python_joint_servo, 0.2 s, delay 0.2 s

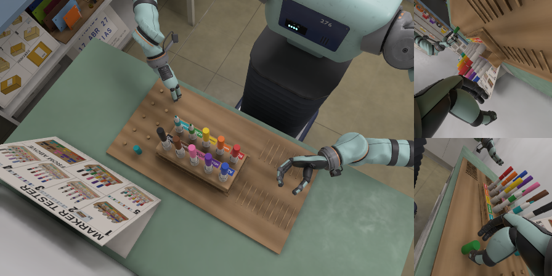R joints 22 86 -19 123 112 -58 -9, 418 -283 62, 0 0 -100, 52 86 0, 31, tips 13 18 104, 18 61 106, 4 61 105. L joints 41 75 -53 132 -31 -35 23, 518 168 148, 100 0 1, 0 100 7, 26, tips 13 -20 105, 18 -59 105, 4 -59 106. Torso joints 187. Base. Camera 747 77 922, -28 -20 -94, -54 84 -2
right.servo_j([0.381, 1.503, -0.324, 2.140, 1.952, -1.019, -0.154])
right.gripper.move(0.031)
right.move_thumb(0.013, 0.018, 0.104)
right.move_index(0.018, 0.061, 0.106)
right.move_middle(0.004, 0.061, 0.105)
left.servo_j([0.722, 1.316, -0.932, 2.309, -0.534, -0.605, 0.393])
left.gripper.move(0.026)
left.move_thumb(0.013, -0.020, 0.105)
left.move_index(0.018, -0.059, 0.105)
left.move_middle(0.004, -0.059, 0.106)
torso.move(0.187)
base.move(0.000, 0.000, 0.000)

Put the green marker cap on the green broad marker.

right.servo_j([0.366, 1.468, -0.349, 2.128, 1.902, -1.004, -0.167])
right.move_thumb(0.013, 0.018, 0.105)
right.move_index(0.018, 0.061, 0.105)
left.gripper.move(0.027)
